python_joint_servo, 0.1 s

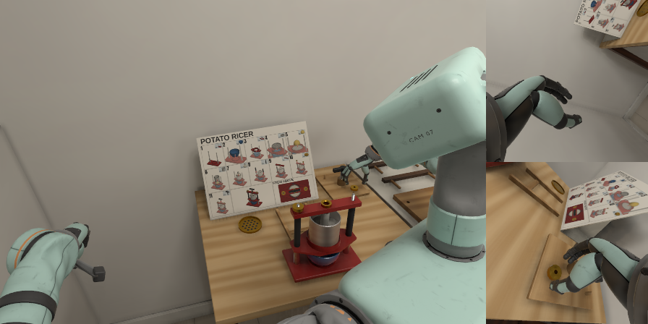R joints 44 62 -27 48 -101 83 86, 548 -484 51, 0 0 -100, 65 76 0, 48, tips 13 9 105, 18 69 105, 3 70 105. L joints 14 93 0 106 94 -47 5, 521 441 271, 40 17 -90, -84 47 -28, 34, tips 12 -16 104, 18 -63 105, 4 -63 105. Torso joints 259. Base. Camera -83 376 745, 75 -44 -50, -54 -84 -7
right.servo_j([0.770, 1.074, -0.464, 0.840, -1.771, 1.446, 1.493])
right.gripper.move(0.048)
right.move_thumb(0.013, 0.009, 0.105)
right.move_index(0.018, 0.069, 0.105)
right.move_middle(0.003, 0.070, 0.105)
left.servo_j([0.240, 1.622, 0.008, 1.851, 1.638, -0.826, 0.082])
left.gripper.move(0.034)
left.move_thumb(0.012, -0.016, 0.104)
left.move_index(0.018, -0.063, 0.105)
left.move_middle(0.004, -0.063, 0.105)
torso.move(0.259)
base.move(0.000, 0.000, 0.000)

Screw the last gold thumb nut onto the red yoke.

right.servo_j([0.768, 1.051, -0.467, 0.806, -1.768, 1.429, 1.471])
right.gripper.move(0.041)
right.move_thumb(0.013, 0.013, 0.105)
right.move_index(0.018, 0.064, 0.105)
right.move_middle(0.003, 0.065, 0.105)
left.servo_j([0.240, 1.622, 0.008, 1.851, 1.638, -0.825, 0.082])
left.move_middle(0.004, -0.062, 0.105)
